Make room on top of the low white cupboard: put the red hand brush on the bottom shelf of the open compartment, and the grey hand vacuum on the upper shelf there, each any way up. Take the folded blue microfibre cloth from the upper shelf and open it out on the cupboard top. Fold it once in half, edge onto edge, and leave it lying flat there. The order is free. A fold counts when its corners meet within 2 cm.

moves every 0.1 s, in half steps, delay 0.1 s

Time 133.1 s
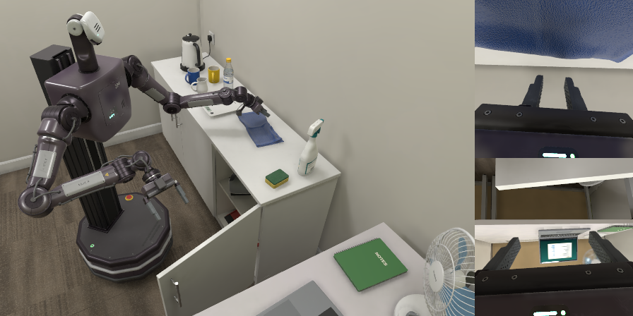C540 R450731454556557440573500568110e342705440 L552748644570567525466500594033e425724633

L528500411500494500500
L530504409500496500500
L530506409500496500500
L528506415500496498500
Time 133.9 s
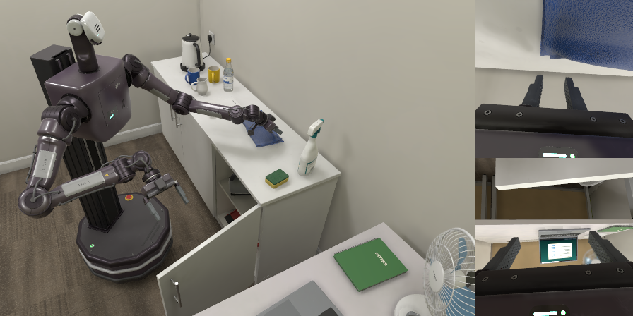C540 R450731454556558440573500568110e342705440 L564750611568567531459500591033e439715618

hold
hold
hold
hold
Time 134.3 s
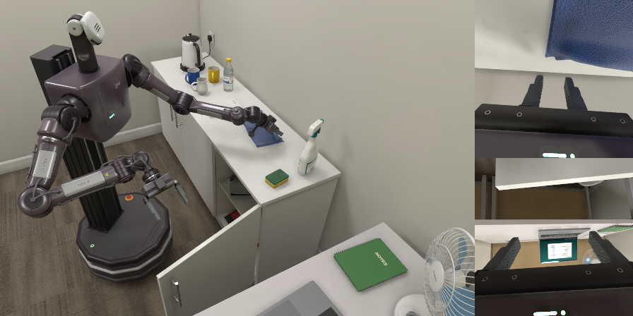C540 R450731454556557440573500568110e342705440 L564751610568567531459500591033e439715617

L498506504500494500500
L499514506500484500494
L501522508500476500500
L499528510500474500500
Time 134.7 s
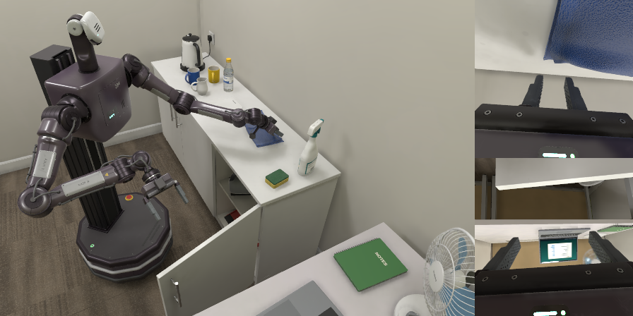C540 R450731454556557440573500568110e342705440 L564754611564567538450500586028e442711613

L497530508500482500500
L495528506500490500500
L496522504
L496516502500500500490
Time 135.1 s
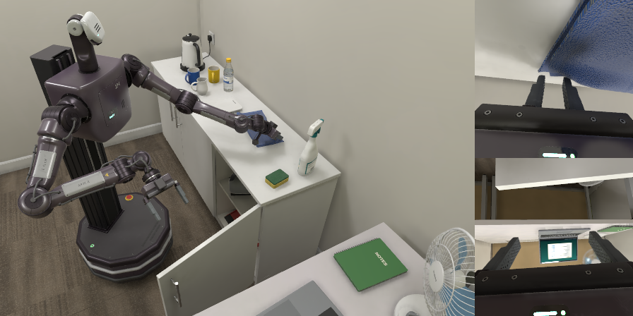C540 R450731454556557440573500568110e342705440 L564761612560567544442500581027e445707607

L493506505
L489500511500500500491
L488498515
L489498511
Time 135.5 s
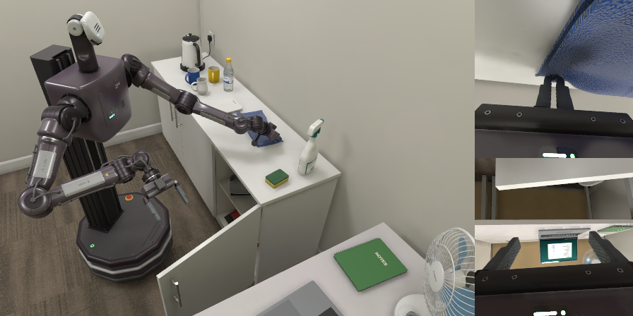C540 R450731454556557440573500568110e342705440 L563762613560567544442500581007e444709608

L493498507
hold
hold
L496498502500500500495
hold
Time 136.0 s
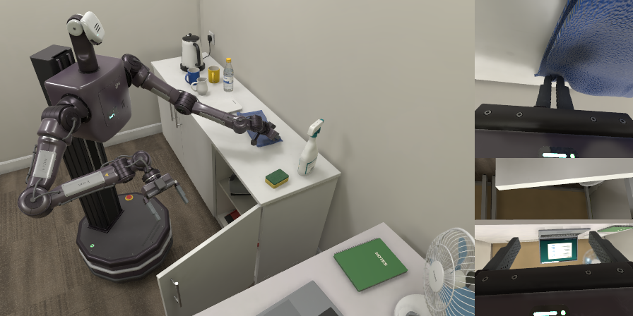C540 R450731454556558440573500568110e342705440 L563762614560567544442500581007e443710609

hold
hold
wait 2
L498496500
L498486498
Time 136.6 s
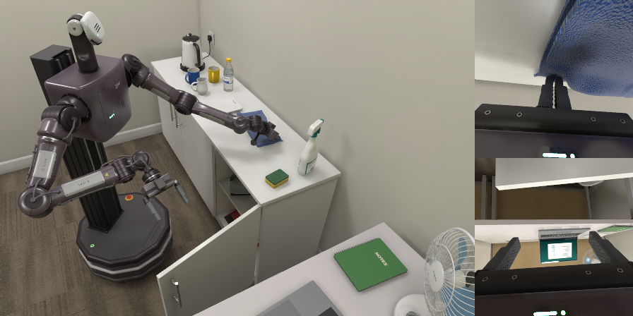C540 R450731454556557440573500568110e342705440 L563762614560567544442499581003e443710609

L501476494
L501472494
L501472492
L500482496
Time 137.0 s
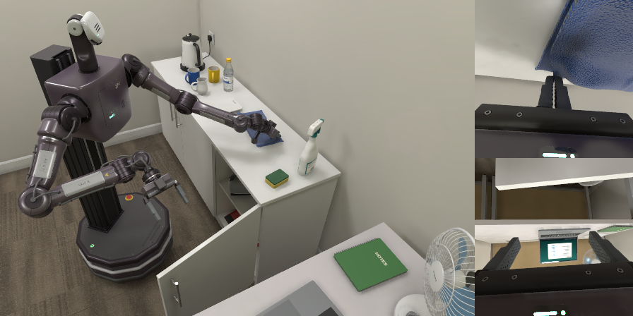C540 R450731454556557440573500568110e342705440 L563757613560567544442499581003e444709609

hold
hold
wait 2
L496496502
L494496503
